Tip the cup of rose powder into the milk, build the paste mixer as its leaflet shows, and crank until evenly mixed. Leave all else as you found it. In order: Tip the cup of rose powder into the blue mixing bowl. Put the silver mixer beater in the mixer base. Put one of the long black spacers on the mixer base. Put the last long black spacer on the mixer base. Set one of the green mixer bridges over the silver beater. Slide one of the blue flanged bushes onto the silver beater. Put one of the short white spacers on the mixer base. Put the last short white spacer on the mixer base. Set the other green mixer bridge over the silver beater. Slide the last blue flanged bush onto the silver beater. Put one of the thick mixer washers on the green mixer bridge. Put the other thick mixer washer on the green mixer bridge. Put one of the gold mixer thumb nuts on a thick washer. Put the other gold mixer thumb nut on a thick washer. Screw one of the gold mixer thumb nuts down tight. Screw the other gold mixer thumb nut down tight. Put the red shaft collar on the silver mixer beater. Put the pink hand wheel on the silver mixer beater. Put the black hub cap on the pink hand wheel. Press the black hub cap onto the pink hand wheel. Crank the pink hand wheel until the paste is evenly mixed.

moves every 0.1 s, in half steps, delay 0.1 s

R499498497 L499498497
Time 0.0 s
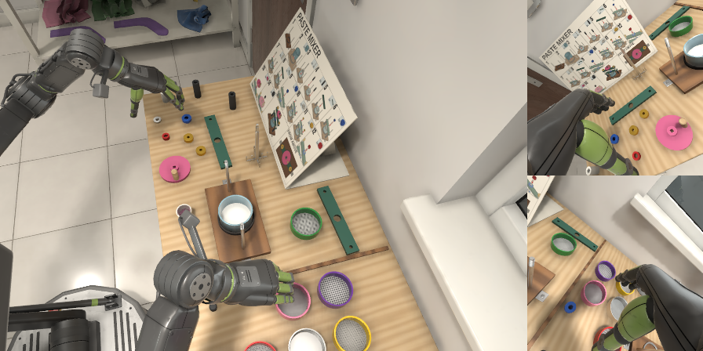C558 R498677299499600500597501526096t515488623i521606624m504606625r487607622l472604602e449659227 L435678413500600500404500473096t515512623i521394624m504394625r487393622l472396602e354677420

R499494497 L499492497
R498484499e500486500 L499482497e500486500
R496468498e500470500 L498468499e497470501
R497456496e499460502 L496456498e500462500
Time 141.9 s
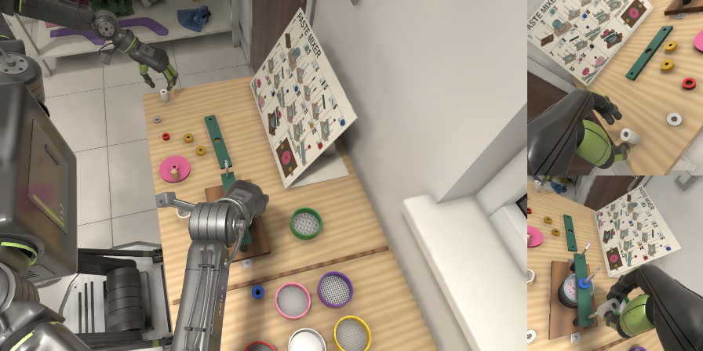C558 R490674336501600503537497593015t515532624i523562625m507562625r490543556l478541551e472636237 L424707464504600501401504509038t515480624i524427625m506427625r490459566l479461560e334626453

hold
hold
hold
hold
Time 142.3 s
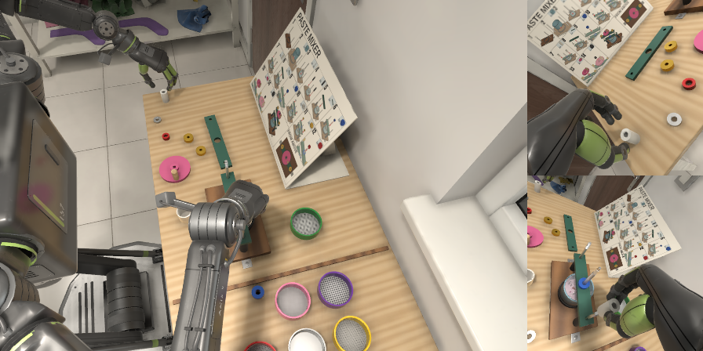C558 R490674336501600503537497593015t515532624i523562625m507562625r490543556l478541551e472636237 L424707464504600501401504509038t515480624i524427625m506427625r490459566l479461560e334626453

hold
hold
hold
hold
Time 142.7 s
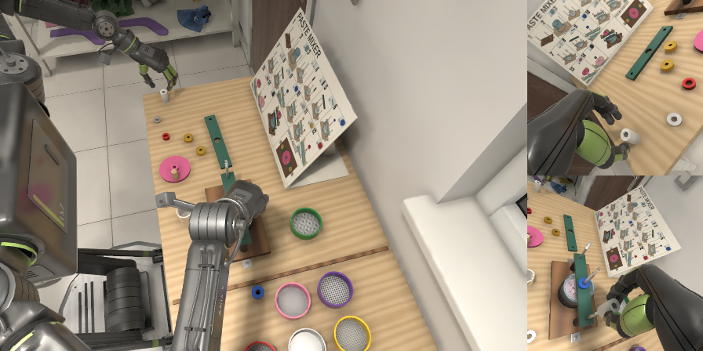C558 R490674336501600503537497593015t515532624i523562625m507562625r490543556l478541551e472636237 L424707464504600501401504509038t515480624i524427625m506427625r490459566l479461560e334626453

hold
hold
hold
hold
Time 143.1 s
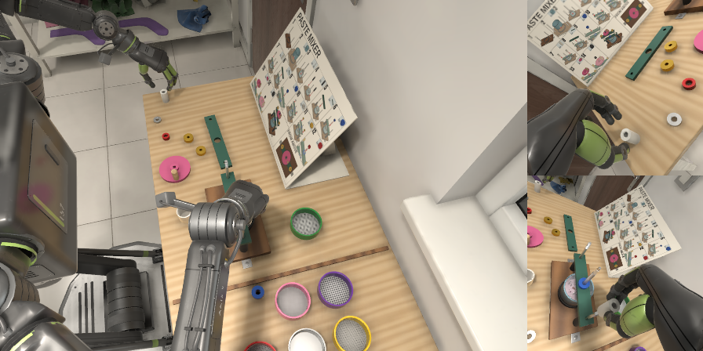C558 R490674336501600503537497593015t515532624i523562625m507562625r490543556l478541551e472636237 L424707464504600501401504509038t515480624i524427625m506427625r490459566l479461560e334626453

hold
hold
hold
hold
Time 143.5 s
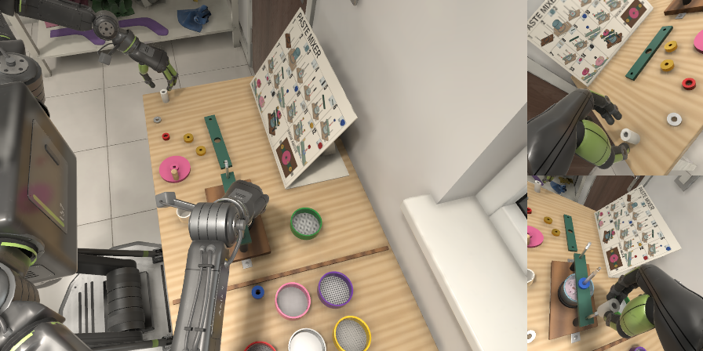C558 R490674336501600503537497593015t515532624i523562625m507562625r490543556l478541551e472636237 L424707464504600501401504509038t515480624i524427625m506427625r490459566l479461560e334626453

hold
Rt501506499m499495498
hold
hold
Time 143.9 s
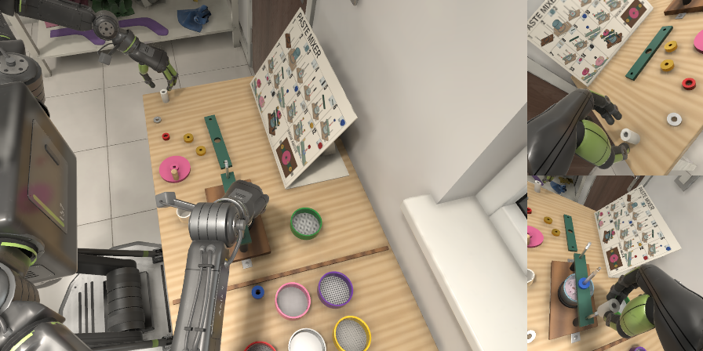C558 R490674336501600503537497593015t515531624i523561625m506561625r490543556l478541551e472636237 L424707464504600501401504509038t515480624i524427625m506427625r490459566l479461560e334626453

L499504498
R501500498502500501500 L498510499
R503502497504500501500 L500520500500502500500
R505504497504500501500 L502526501
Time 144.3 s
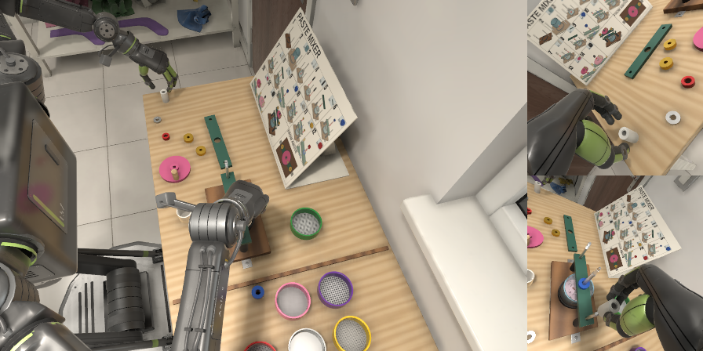C558 R491674336501600504537496593015t515531624i523561625m506561625r490543556l478541551e472636237 L424709464504600501401504509038t515480624i524427625m506427625r490459566l479461560e334626453

R503506497 L500524500
R501510496502500499500 L499520498
R501516496 L499514498
R501524498 L499506498t500495500i500506500m500506500
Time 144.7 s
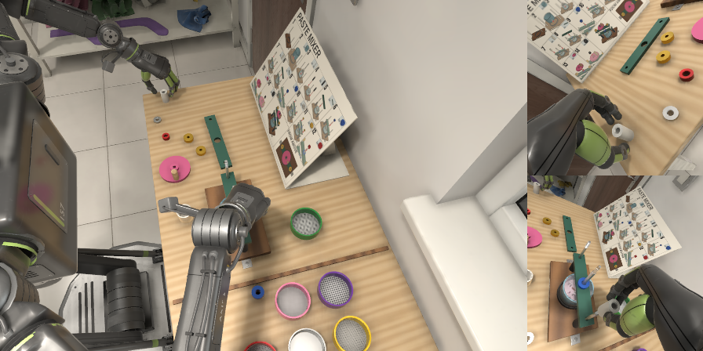C558 R491676336501600506537494593015t515531624i523561625m506561625r490543556l478541551e471637236 L424715464504600501401504510038t515480624i524427625m506427625r490459566l479461560e336627455

R499536498 L501500498t500489500i500512500m500512500
R499544498i500498499m500497498 Lt500489500i500512500m500512500
R499548498 Lt500490500i500506500m500505500
R501548498 Lt500501501i500504500
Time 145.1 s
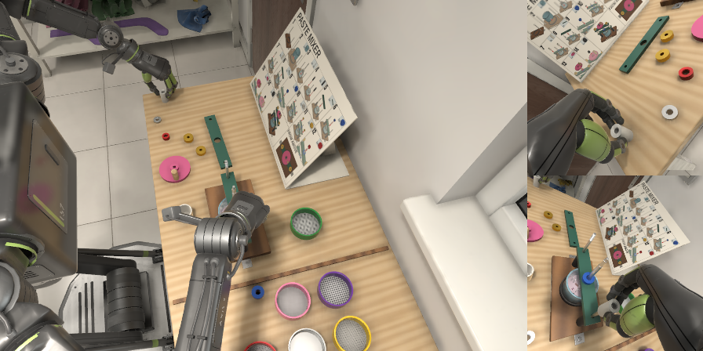C558 R491685336501600506537494593015t515531624i523561625m506561625r490543556l478541551e471641235 L424716464504600501401504510017t515471624i524439626m506438626r490459566l479461560e337628455

R501542498r500500501l501500501 Lt500499499i499502499m500502499r500500499l500500499
R501532498e498508499 Lt500495498i499504499m500505498r500500497l500500497
R499518498 Lt501495498i499501499m500503499l501500497
R501508498 Lt501494498i500503499m500504499r500500497
